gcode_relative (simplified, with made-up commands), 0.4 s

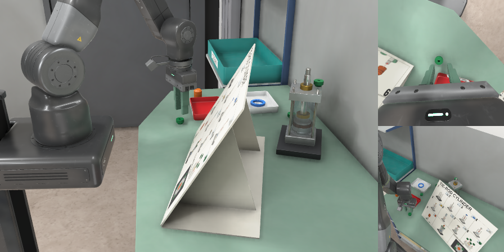R 367 167 48, 0 0 -100, -44 90 0, 32. Base. Camera 373 -956 531, 1 90 -44, 100 -2 -2

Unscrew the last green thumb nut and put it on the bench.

G91 G1 X56.8 Y16.4 Z79.4 A0.4 B0.0 C-27.7 S27.7
